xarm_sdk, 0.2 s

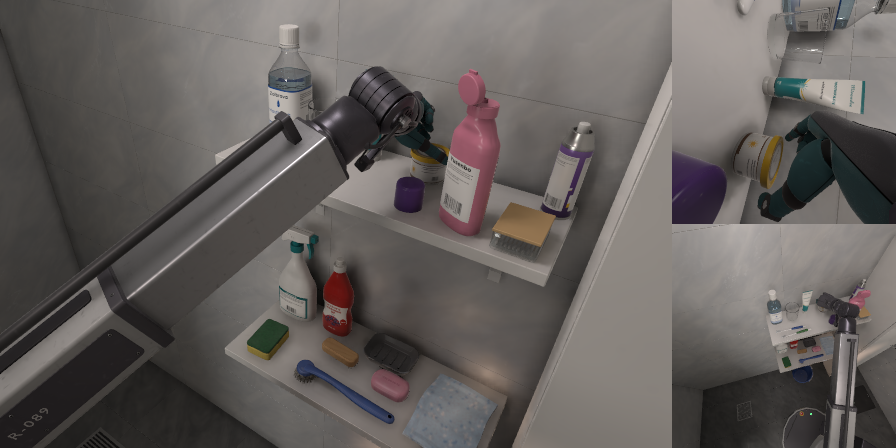R 432 -754 1411, 8 -79 -61, 100 8 3, 51, tips 15 -1 122, 16 95 121, 6 35 85, -8 30 75, -18 31 65. Camera -284 -421 1753, 81 -19 -55, -21 -98 4
arm.set_servo_cartesian([431.8, -754.5, 1410.8, 177.6, 52.5, 93.0])
arm.set_gripper_position(467)
arm.move_thumb(15.1, -0.7, 122.0)
arm.move_index(15.7, 95.5, 120.9)
arm.move_middle(6.0, 35.3, 84.6)
arm.move_ring(-8.2, 30.2, 74.6)
arm.move_little(-17.6, 30.9, 65.3)

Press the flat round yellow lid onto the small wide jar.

arm.set_servo_cartesian([429.4, -754.3, 1419.5, 177.9, 52.5, 92.7])
arm.set_gripper_position(463)
arm.move_thumb(15.2, 0.9, 122.0)
arm.move_index(15.7, 95.7, 121.1)
arm.move_middle(6.4, 36.1, 86.5)
arm.move_ring(-8.8, 31.0, 77.3)
arm.move_little(-17.6, 31.9, 71.0)
